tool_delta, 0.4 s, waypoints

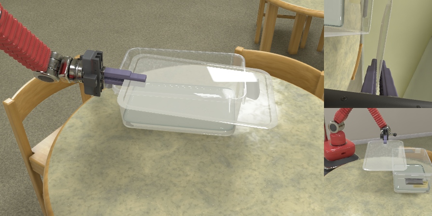R -67 595 863, 99 9 -14, 9 -100 -3, 7. Camera 850, -1 63 78, 100 2 0

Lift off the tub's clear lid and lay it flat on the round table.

R414494529501499500493
